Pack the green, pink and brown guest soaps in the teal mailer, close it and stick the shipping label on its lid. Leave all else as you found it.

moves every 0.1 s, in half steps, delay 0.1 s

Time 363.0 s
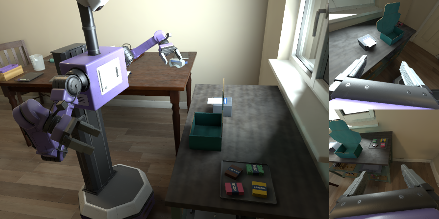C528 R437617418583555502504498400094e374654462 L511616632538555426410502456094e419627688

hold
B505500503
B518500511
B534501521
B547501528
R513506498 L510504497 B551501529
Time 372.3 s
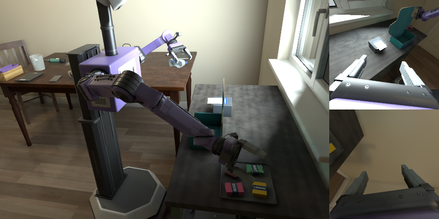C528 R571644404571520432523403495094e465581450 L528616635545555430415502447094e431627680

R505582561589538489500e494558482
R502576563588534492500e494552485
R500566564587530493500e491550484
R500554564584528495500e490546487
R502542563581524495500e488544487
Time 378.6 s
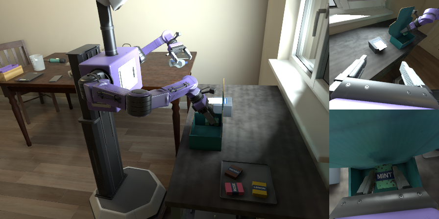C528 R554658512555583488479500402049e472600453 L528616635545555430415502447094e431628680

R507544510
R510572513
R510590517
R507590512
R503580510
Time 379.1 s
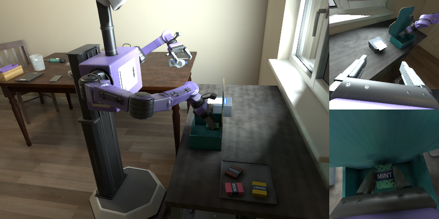C528 R555668514555583488479500402049e474605456 L528616635545555430415502447094e431628680

R501556504
R500538500500500500515
hold
R499508498
hold
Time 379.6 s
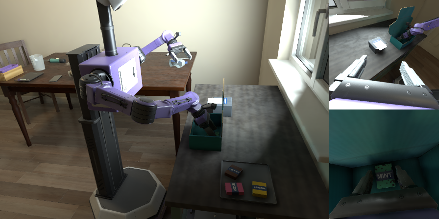C528 R556681515555583488479500402064e475611459 L528616635545555430415502447094e431627680

R500496500
R500474500
R499444498500500500504
R486414488499498498500
R469400475500496497500
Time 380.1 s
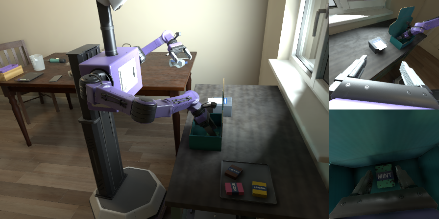C528 R556677515555583488479500402068e475610458 L528616635545555430415502447094e431628680

R449406451500494493500
R438424429500492493500
R441448404500490493500
R455468386498490494500
R473484376
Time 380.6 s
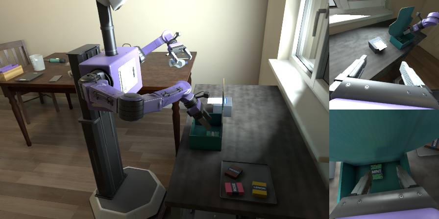C528 R546659505559580491484500401068e463600445 L528616635545555430415502447094e431628680

R485496369499496496500
R494502368499496496500
R500508366
R504512368499496498500
R507516368499496498500
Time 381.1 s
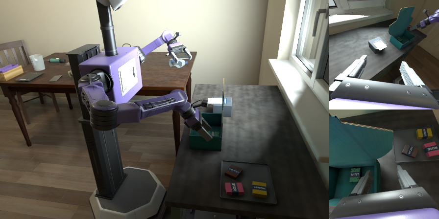C528 R543658477562578493488500401068e442600432 L528616635545555430415502447094e431628680

R509520368500496497500
R512522369499496496500
R515524369
R515524369499498496500e478516497
R515524372500498497500
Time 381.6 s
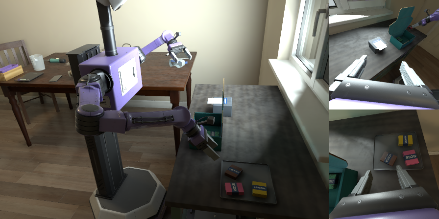C528 R545662449564577495491500400068e432601429 L528616635545555430415502447094e431628680

R514524378500498497500
R512520399499498498500
R510514426498498497500
R505506456
hold
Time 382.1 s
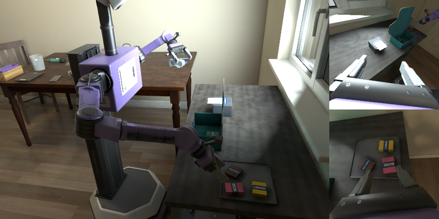C528 R548667426565576496493500400068e431604429 L528616635545555430415502447094e430627680

hold
hold
hold
R516520498
R531538495
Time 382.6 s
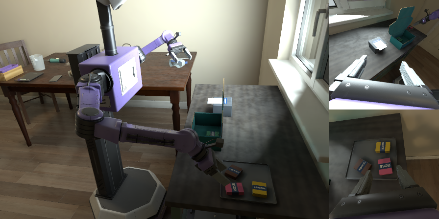C528 R549667423566575495493500400068e431604429 L528616635545555430415502447094e430627680

R548558494
R552562493
R546556495
R535540497
R519522498
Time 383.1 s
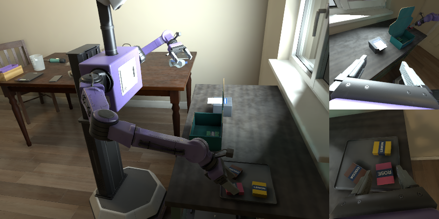C528 R558678422565576496494500400068e442609433 L528616635545555430415502447094e430627680

R509510498
hold
R500500500500500500478
hold
hold
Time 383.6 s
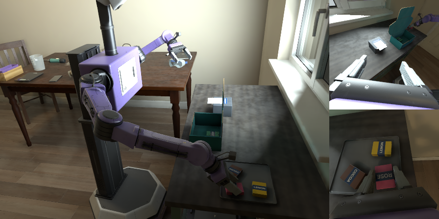C528 R560680422566575496493500400049e445611434 L528616635545555430415502447094e430627680

hold
R500494500
R500470500
R499440506
R489416528500502500500
R479406558500504500500
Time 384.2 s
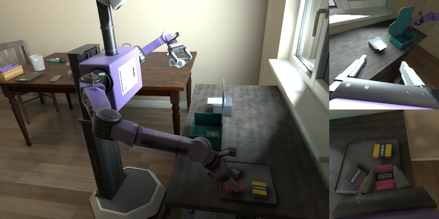C528 R560675422566575496493500400049e444609434 L528616635545555430415502447094e430627680

R466414588500506500500
R459430605500506500500
R454448619501508502500e466480488
R453460625501510502500e477488492
R453470627500512500500
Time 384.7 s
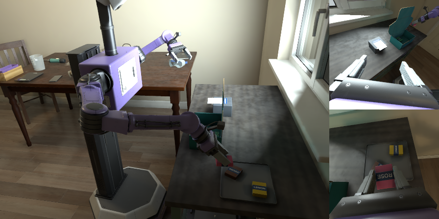C528 R552659442565575493489500401049e436601430 L528616635545555430415502447094e430627680

R455478631500512500500
R465486633500510500500
R478494638501508502500
R497500640500508500500
R512504640
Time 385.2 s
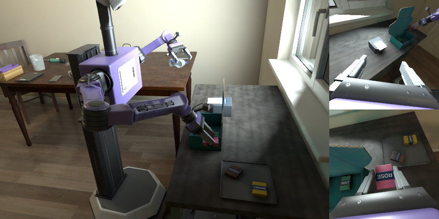C528 R544655469564575487481500402049e438599431 L528616635545555430415502447094e431627680

R524508639
R531510636e608506562
R536510633
R538510629
R533508608
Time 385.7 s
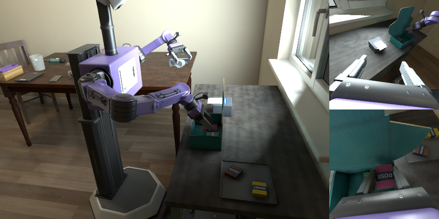C528 R550657499564575486479499402049e459598442 L528616635545555430415502447094e430627680

R525506581
R515504546
hold
R501500504
hold
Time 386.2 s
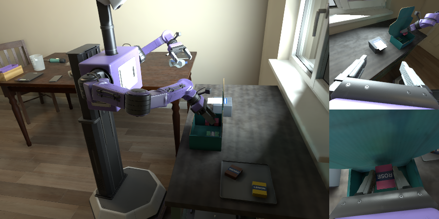C528 R554658512564575486479499402049e471599453 L528616635545555430415502447094e430627680

hold
R506526508
R509556516
R512586519
R509590516
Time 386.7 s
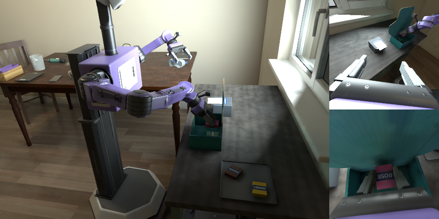C528 R555663514564575486479500402049e472601454 L528616635545555430415502447094e430627680

R506576508
R501552504502500499515
R498526501
hold
hold
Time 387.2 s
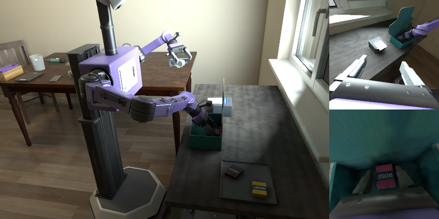C528 R556676515564575486479500402064e474609457 L528616635545555430415502447094e430627680

R500494500
R502470499
R498440494500498500504
R488414474500490500500
R476406448500480500500
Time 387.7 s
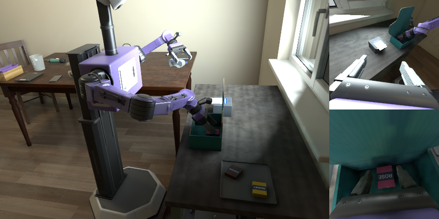C528 R555671515565575487480500402068e474607457 L528616635545555430415502447094e430627680

R465420416500468500500
R459444394500460500500
R459468378500454500500e366496403
R465486372500450500500e362504418
R469500368500448503500e373506440 Le501500502
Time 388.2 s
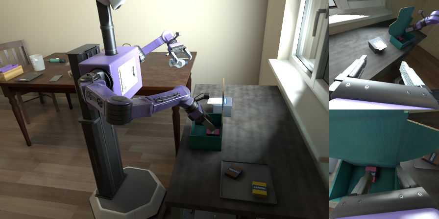C528 R548657496566575503505500400068e455599439 L528616635545555430415502447094e430627680

R475510366501448502500
R488516367500450500500
R500520366502452499500
R517524368500456500500
R532528372500458500500
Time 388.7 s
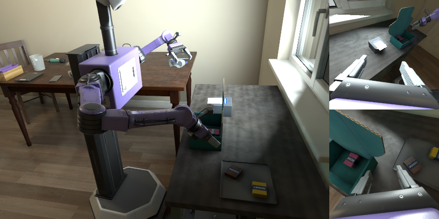C528 R545660467559576527541500409068e434601430 L528616635545555430415502447094e430627680

R544532378499462498500
R550532386500464497500
R544528405500472497500
R534520428499478498500
R519512458
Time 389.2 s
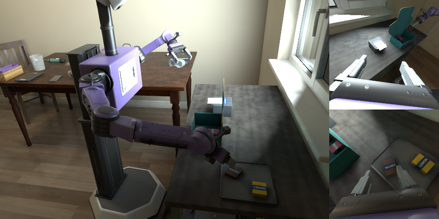C528 R554666443551575542563501422068e444606433 L528616635545555430415502447094e430627680

hold
hold
R500500500500500500500
hold
hold
R513518510
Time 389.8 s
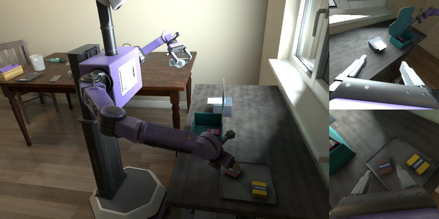C528 R556667439549575543566500425068e449608436 L528616635545555430415502447094e430627680

R525538521
R537558533
R541564535
R535556531
R527542523500500500478
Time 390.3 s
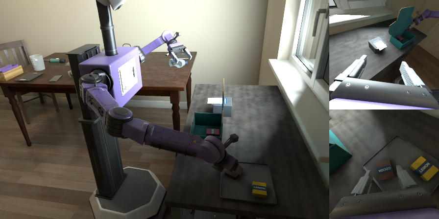C528 R561675444549575543566500425068e455612440 L528616635545555430415502447094e430627680

R515522514
hold
hold
R501500502
R501476502
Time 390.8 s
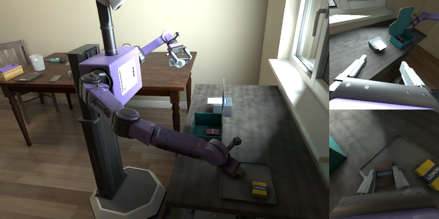C528 R564680447550575543566500425049e459615444 L528616635545555430415502447094e430627680

R498448504
R482418519500506500500
R457410539500512500500
R434418562500518500500
R420434577500522500500
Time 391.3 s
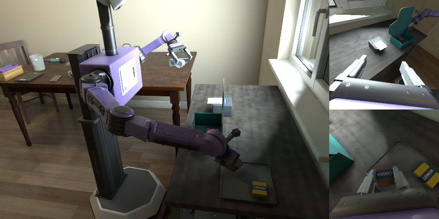C528 R562669449551576541564500423049e453608438 L529616635545555430415502447094e430627680

R417448589500526500500
R421456598503530500500e420468472
R435462608503536500500e445476483
R452468613501544502500
R477478619500552500500
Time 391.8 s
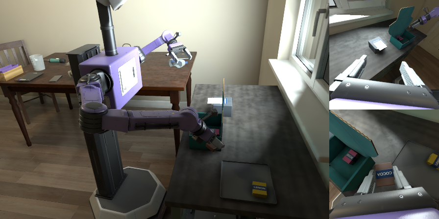C528 R546658467558576530547500411049e434599430 L528616635545555430415502447094e431627681

R502486623500560500500
R523496622502562499500
R535500621500562497500
R544508617500558497500
R546512613500550497500
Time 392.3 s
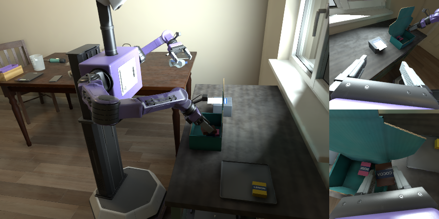C528 R545655493565576505507500400049e449595435 L528616635545555430415502447094e430627680

R542514593502538499500
R532512571502528499500
R519508538
hold
hold
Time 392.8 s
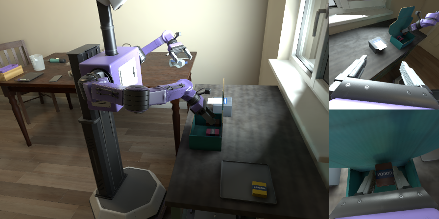C528 R553658512564576487480500402049e471595453 L528616635545555430415502447094e430627680

hold
hold
R504520512
R507540522
R508562524
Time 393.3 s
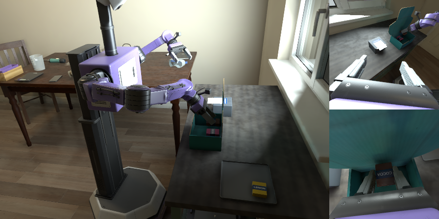C528 R554658512564575487479500402049e472595453 L528616635545555430415502447094e430627680

R505566516
R500556507
R498538501500500500515
R498520501
R500508500
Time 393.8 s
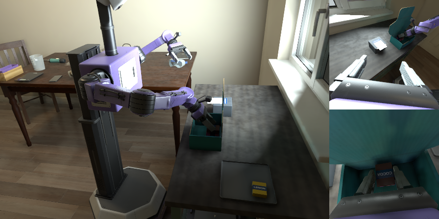C528 R555671515564576487479500402064e475601457 L528616635545555430415502447094e430627680

hold
R500496500
R500474500
R499444498500498500470e490480487
R496414491498488501500e476460471
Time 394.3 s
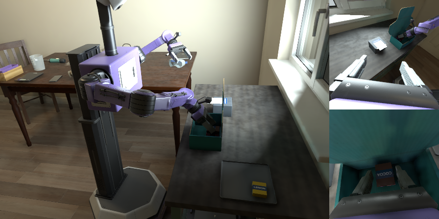C528 R555671516564576487479500402064e475602457 L528616635545555430415502447094e430627680

R490400483498472501500e457456452
R484404472498456501500
R481416464498444504500
R479430458498438504500
R477438455498434507500
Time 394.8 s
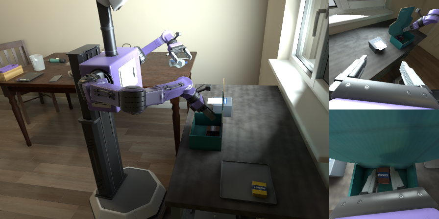C528 R552652512565576500501499400034e466594447 L528616635545555430415502447094e431628681

R477442452499434506500
R476442448498434504500
R477446439498434504500
R480448430498434504500
R487454422499434506500
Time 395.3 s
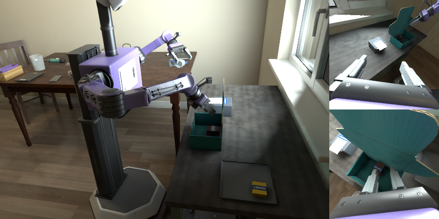C528 R547639501555579527547498412034e450591436 L528616635545555430415502447094e431628681

R497460415499434506500
R509468411498434504500
R521474407498432504500
R531480407498432504500
R538484410498434504500
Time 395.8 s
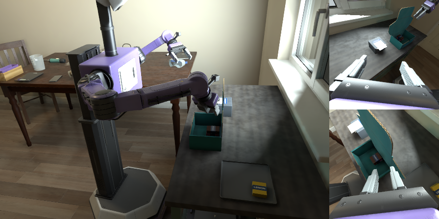C528 R547631483534581548582499443034e448591435 L528616635545555430415502447094e431628681

R537488423500446503500
R530490440498458501500
R518494464497474500500
R507496482497488500500
hold
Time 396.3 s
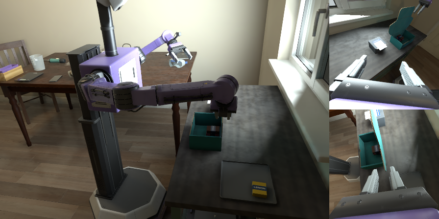C528 R554628468512582557597501477034e464589447 L528616635545555430415502447094e431628681

hold
hold
hold
L503500500
L507498502503502500500
L515496506507504500500
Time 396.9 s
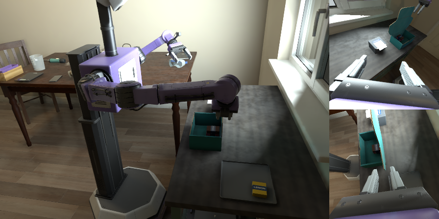C528 R554628467511582556598501479034e465589448 L528616635545555430415502447094e431628681

L524494509513506500500e528464521
L537494510516508501500e540450527
L546490505520510500500e555436531
L558488501523512501500e571434532
L568486492524516499500e586432528
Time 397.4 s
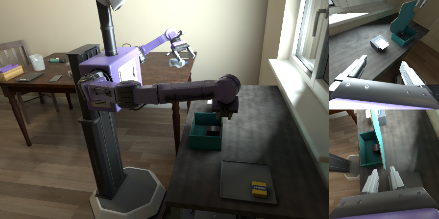C528 R554628467512582556598501479034e465588448 L534615636542562433413506451094e437620685

L579486479523520501500e599428523
L587488463522524499500e612426514
L592494446522526499500e630432501
R500500500 L594500425520530500500e640444488
L594508405516532501500e646456469
